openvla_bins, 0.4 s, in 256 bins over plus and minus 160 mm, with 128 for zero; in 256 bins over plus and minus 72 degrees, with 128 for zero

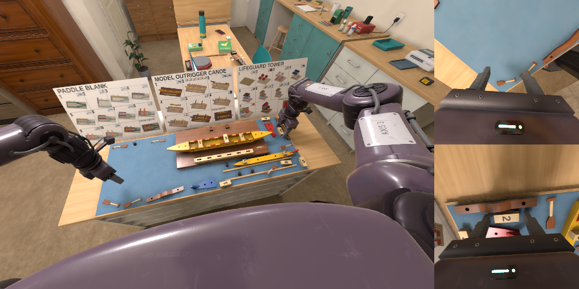R 367 -82 829, 0 54 84, 19 82 -53, 70. L -414 125 581, 0 54 84, 83 47 -30, 68. Base. Camera 684, 0 -54 -84

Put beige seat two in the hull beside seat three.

128 128 128 128 127 128 70 128 128 128 128 128 128 157 128 128 128
